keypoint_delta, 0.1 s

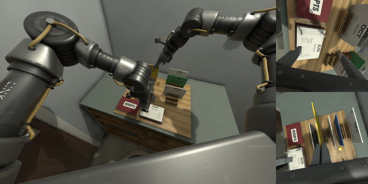R 115 371 516, -42 90 11, 34 4 94, 2. L 70 470 306, 27 90 34, 30 -41 86, 110. Base. Camera 611, 0 78 63, 100 0 0

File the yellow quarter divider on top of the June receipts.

R517503481491494474488499465 L497489485508461523514499543 B500500500
